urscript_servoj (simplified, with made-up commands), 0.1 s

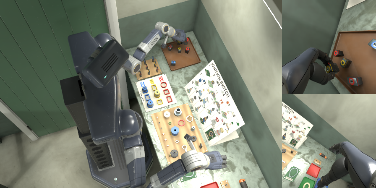R joints 92 80 -47 103 85 -97 5, 381 -444 445, 0 0 -100, 100 0 0, 96, tips 15 -12 123, 21 106 124, 4 106 125, -13 107 122, -28 104 102. L joints 22 32 14 64 20 -62 -76, 592 430 92, 18 33 -93, -88 48 0, 18, tips 15 -29 124, 25 -61 126, 7 -62 125, -10 -41 58, -21 -40 52. Torso joints 708. Base. Camera 23 -690 1838, 11 42 -90, 96 -29 -2
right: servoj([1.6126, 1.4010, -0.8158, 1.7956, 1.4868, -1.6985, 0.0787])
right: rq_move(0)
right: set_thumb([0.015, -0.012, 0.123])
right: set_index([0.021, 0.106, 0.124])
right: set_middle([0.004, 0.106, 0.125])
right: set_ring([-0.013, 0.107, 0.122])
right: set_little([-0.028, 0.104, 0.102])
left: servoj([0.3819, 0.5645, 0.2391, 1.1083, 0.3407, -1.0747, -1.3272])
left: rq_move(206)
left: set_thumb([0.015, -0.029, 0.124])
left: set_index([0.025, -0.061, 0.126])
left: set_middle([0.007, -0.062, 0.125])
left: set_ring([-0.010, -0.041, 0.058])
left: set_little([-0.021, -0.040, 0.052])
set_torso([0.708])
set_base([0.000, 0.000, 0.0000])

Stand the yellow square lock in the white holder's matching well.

right: servoj([1.6138, 1.4005, -0.8150, 1.7963, 1.4877, -1.6988, 0.0782])
left: servoj([0.2448, 0.4405, 0.2259, 1.3565, 0.1711, -1.0956, -0.9923])
left: rq_move(245)
left: set_thumb([0.018, -0.056, 0.114])
left: set_index([0.022, -0.047, 0.121])
left: set_middle([0.005, -0.050, 0.119])
left: set_ring([-0.010, -0.042, 0.057])
set_base([0.000, 0.000, -0.0001])
